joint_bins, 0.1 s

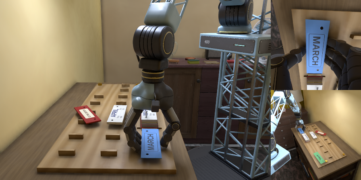R joints -28 56 1 86 -2 38 57, 726 359 41, 1 -1 -100, 89 -46 1, 53, tips 0 -39 176, 30 37 178, 0 37 178, -30 37 178. Torso joints 574. Base. Camera 1015 879 367, -40 -87 -28, -91 42 0

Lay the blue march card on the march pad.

128 128 128 128 128 128 128 85 128 128 128 128 128 128 128 128 128 128 128 128 128 128 128 128
